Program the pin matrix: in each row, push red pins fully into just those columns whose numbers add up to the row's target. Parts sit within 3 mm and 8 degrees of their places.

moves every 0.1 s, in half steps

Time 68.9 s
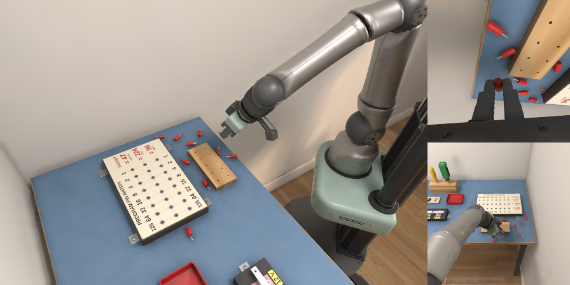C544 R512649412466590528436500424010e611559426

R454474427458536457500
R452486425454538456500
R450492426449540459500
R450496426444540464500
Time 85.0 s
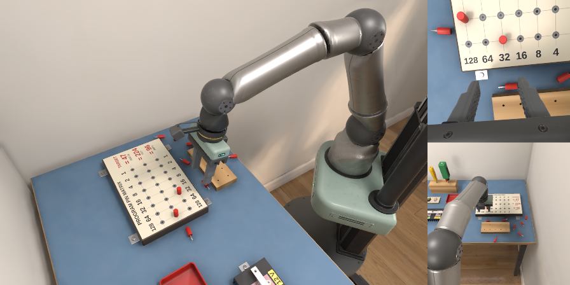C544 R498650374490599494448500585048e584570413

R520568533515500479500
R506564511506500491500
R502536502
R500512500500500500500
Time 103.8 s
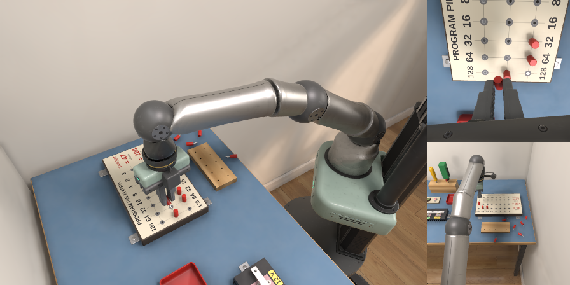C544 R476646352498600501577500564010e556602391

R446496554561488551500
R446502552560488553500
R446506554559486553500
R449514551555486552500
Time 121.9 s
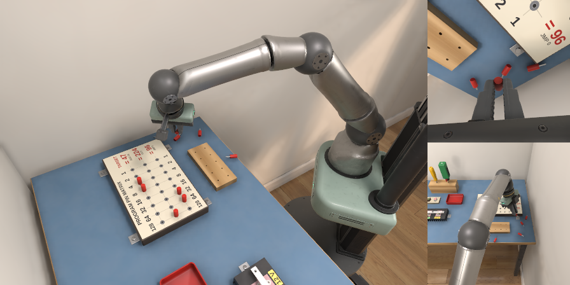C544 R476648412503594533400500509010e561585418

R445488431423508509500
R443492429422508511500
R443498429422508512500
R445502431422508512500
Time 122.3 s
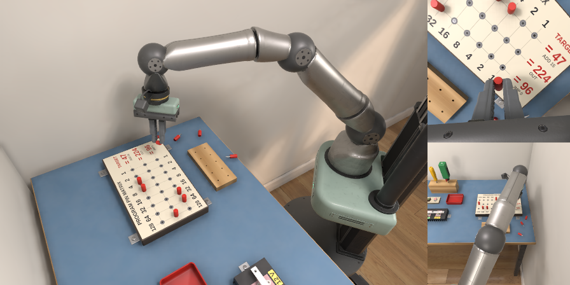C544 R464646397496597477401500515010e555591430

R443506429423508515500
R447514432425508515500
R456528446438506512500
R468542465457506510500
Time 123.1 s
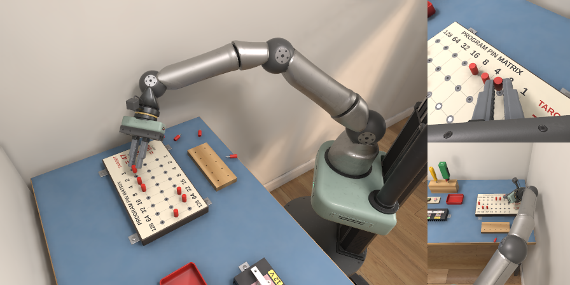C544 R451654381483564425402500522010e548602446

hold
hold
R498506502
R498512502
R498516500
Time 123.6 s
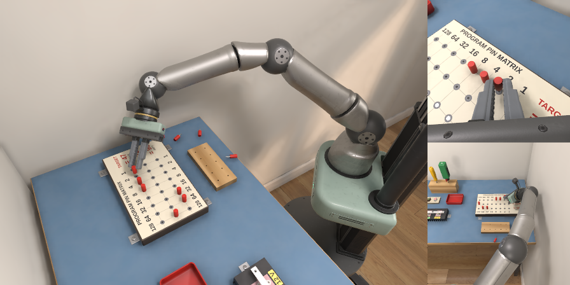C544 R451655381483564425402500522010e548603446

R500518500
R502528500
R502536500
R500530500
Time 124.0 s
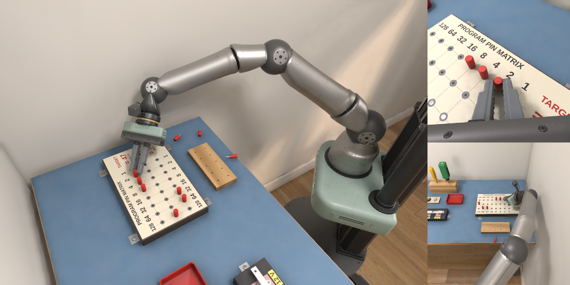C544 R451659381483563424402499522010e547604447

R500522500
R500512500
R500502500
R500498500
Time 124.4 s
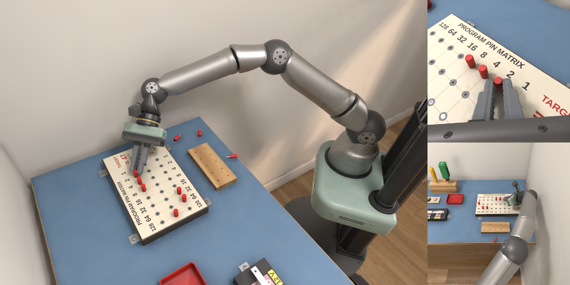C544 R451659381483563424402500522010e547604447

hold
hold
hold
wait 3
R500496500500500500510
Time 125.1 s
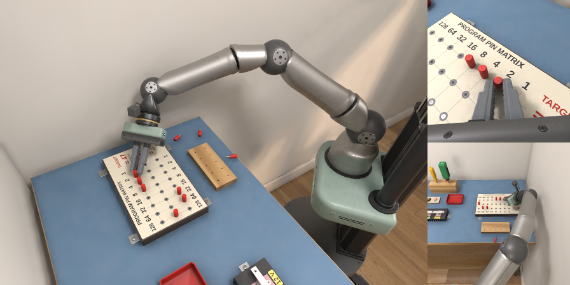C544 R451659381483564425402500522010e547604446

R500496500500500500508
hold
hold
R503484507504500499500
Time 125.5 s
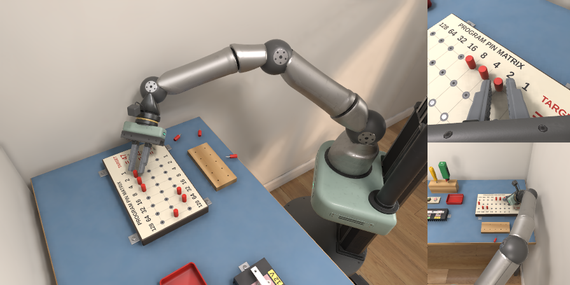C544 R451658381484565425402500522018e547603446

R507452514513502497500
R518442530528508493500
R530464553548512487500
R536482571561516480508
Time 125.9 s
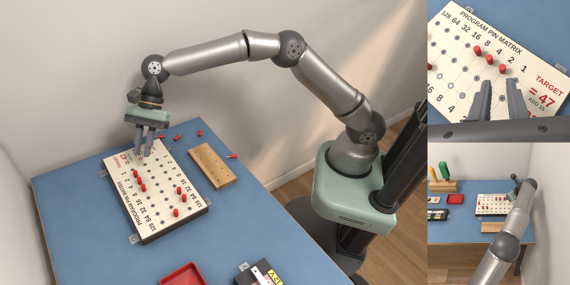C544 R456649390484583446404500528018e553594440

R540492576566518479500
R542498576566516477500
R541502578565516473500
R539504578563518470500
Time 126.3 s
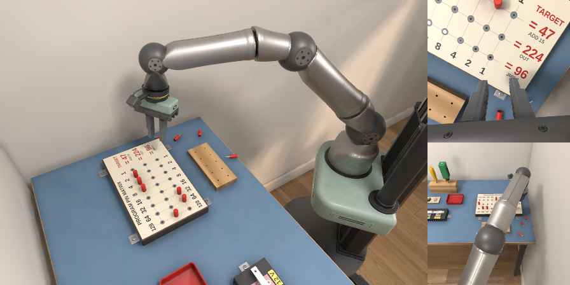C544 R465648407497600493409500540026e556590428

R540506576563518470500
R540514576562516468500
R540524574560516465500
R533540560549514471500
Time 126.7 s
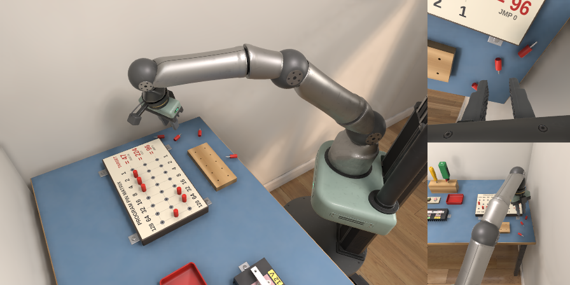C544 R473651423521591535415500552026e551597419

R520562533528508481500
R509560514512502490500
R502534502505500497500
R500512500
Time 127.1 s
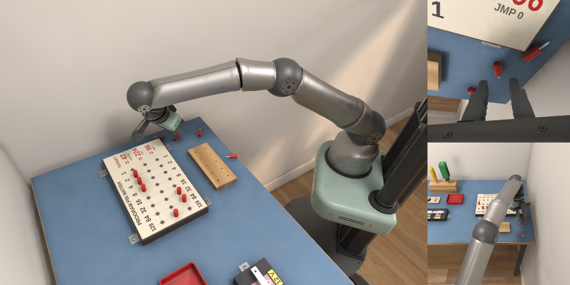C544 R475660426527586542416500554026e548602417

hold
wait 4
R500502500
hold
hold
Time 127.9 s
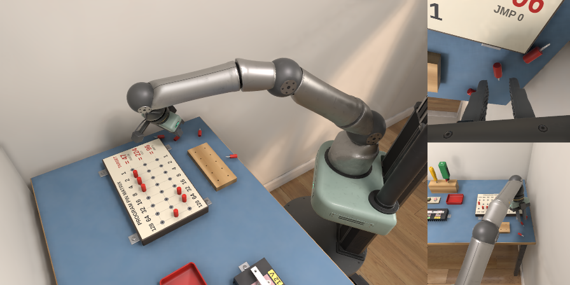C544 R475661426527586542416500554026e548602417

hold
R500514498
R500530498500502500500
R500532498
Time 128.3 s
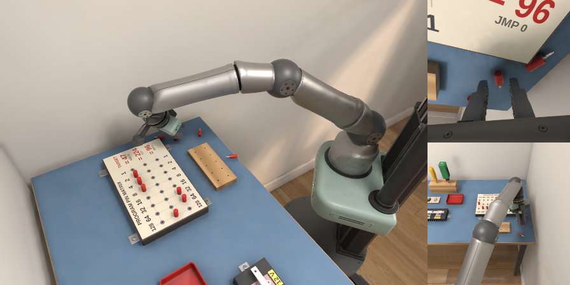C544 R475665425527586542416500555026e547603417

R500524500
hold
R500504500
R500500500500500500474
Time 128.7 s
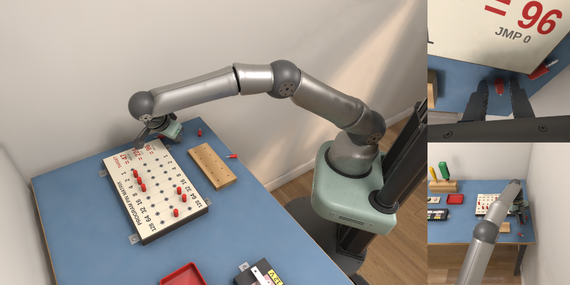C544 R475667425527586542416500555026e547603417

hold
hold
hold
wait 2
R498458498498500502500
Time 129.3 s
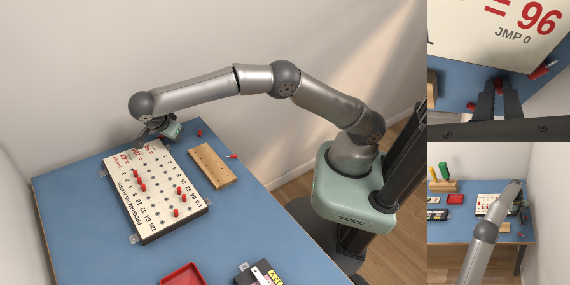C544 R475667425528586542416500555010e547603417

R493418493491500506500
R481410474474498519500
R467428454456496528500
R459450442444496535500
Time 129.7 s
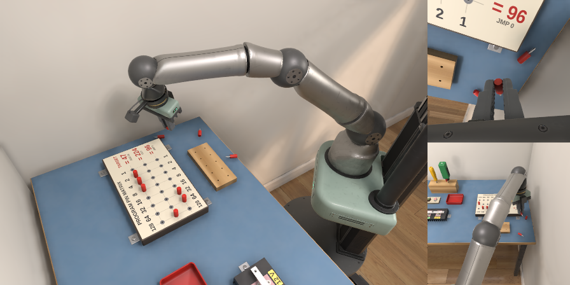C544 R469649418512597520415500553010e550597420

R454472435437496540500
R455486431432494541500
R453492431432494541500
R453498433433496539500e527474557
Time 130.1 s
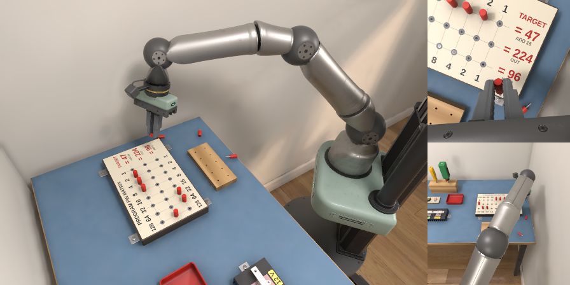C544 R460646403484594471413500549010e558587432

R453502433431496539500
R453508433431496539500
R454514437433496537500
R463530450445496529500
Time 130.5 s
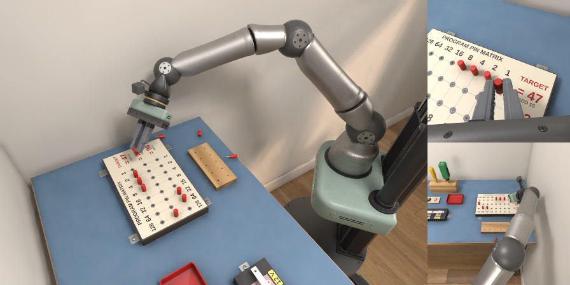C544 R450648389464562431411500546010e558589447

R474542466461498521500
R488532481479500512500
R495518495
hold
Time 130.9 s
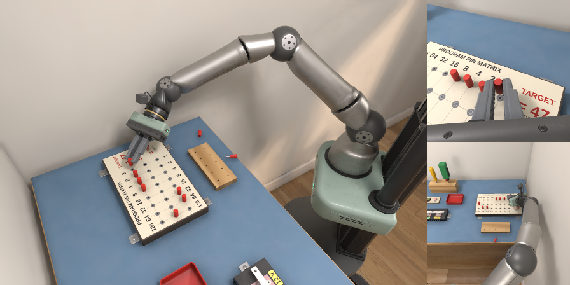C544 R447653386460550423411500546010e554598456

R500504500
hold
hold
R502506500
R502510500
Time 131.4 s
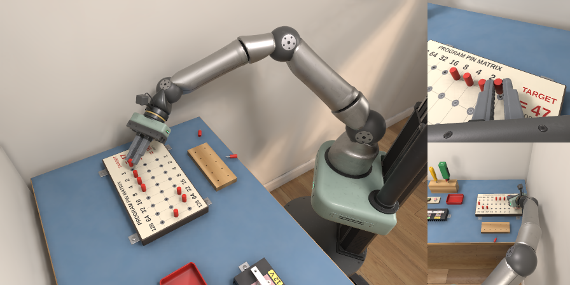C544 R448654386460550423411500546010e554598456

R502514500
R500518500
R500528500
R500536500
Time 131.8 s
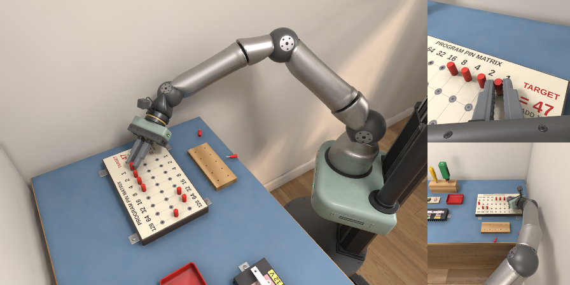C544 R448658386460549423411499546010e553599457

R500534500
hold
R500512500
R500500500
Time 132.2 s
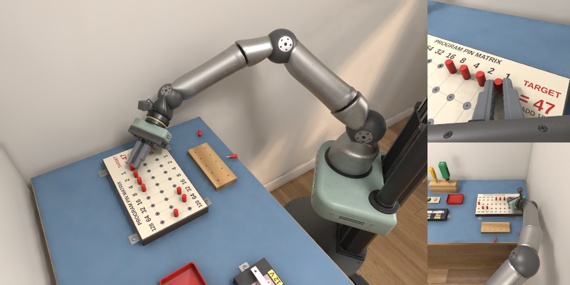C544 R448659386460549423411500546010e553601458

R500498500
hold
hold
R500498500500500500510
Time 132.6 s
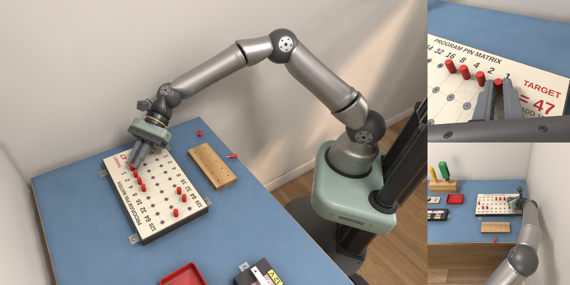C544 R448659386460550423411500546011e553600457

R500498502500500500508
hold
hold
R504480503502500498500
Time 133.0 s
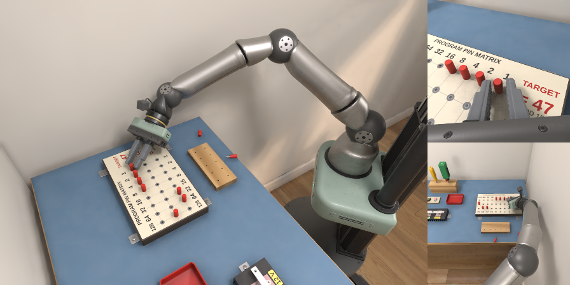C544 R448658386460550423411500546018e553600457

R511442508509498496500
R526432522525492487500
R546456542548486477500
R562480558565482473508
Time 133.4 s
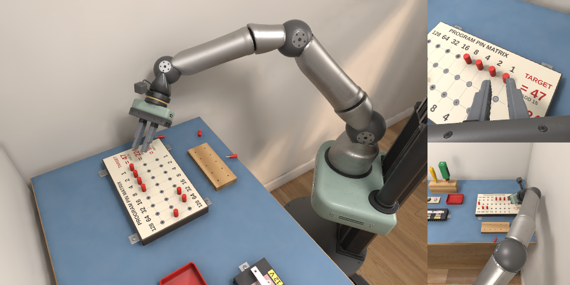C544 R455647393472572437408499539018e558590448

R568492567572482470500
R567498569573482472500
R566500567573482474500
R566502567574480477500
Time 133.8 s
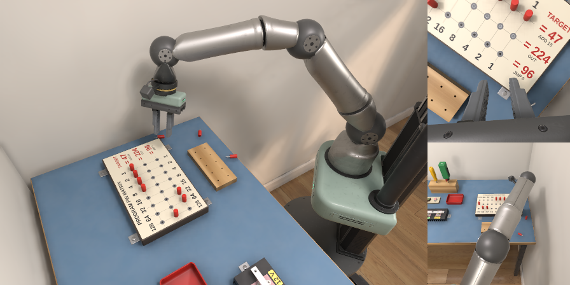C544 R469646408495598482403500526026e561584435

R566506567575480481500
R568504567577480483500
R568506565577482485500
R566514565578482489500
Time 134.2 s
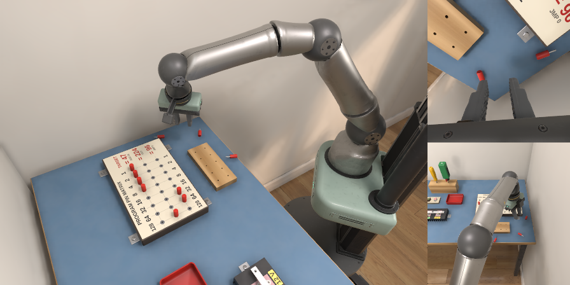C544 R484647422504593537401499512026e567579424

R566522565577480491500
R553542552563484493500
R532566531538490496500
R516566513519494498500
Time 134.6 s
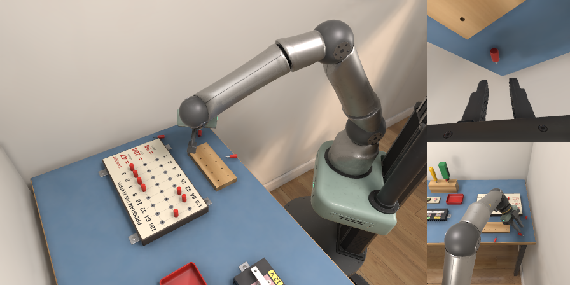C544 R493657432501572570400500502026e571577416

R505538503
R500514500
hold
hold
hold
